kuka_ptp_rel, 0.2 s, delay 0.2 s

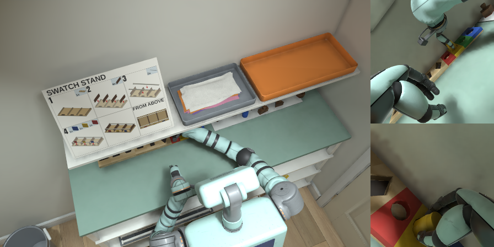R joints 70 12 -35 68 39 -91 74, 674 -9 44, 9 0 -100, 100 1 9, 25, tips 12 19 104, 18 56 105, 4 58 105. L joints 30 9 -31 144 42 -147 89, 417 102 103, 24 0 -97, -97 -1 -24, 18, tips 13 -24 104, 18 -54 105, 3 -55 105. Torso joints 172. Base. Camera -141 199 1449, 51 -15 -85, -34 -94 -4

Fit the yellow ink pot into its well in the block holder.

R: PTP_REL {A1 0.15, A2 -0.09, A3 0.24, A4 0.31, A5 0.19, A6 -0.64, A7 0.16}
R: GRIP(10.5)
L: PTP_REL {A1 -0.06, A2 -0.05, A3 -0.06, A4 0.11, A5 -0.04, A6 -0.10, A7 0.02}
L: GRIP(18.0)
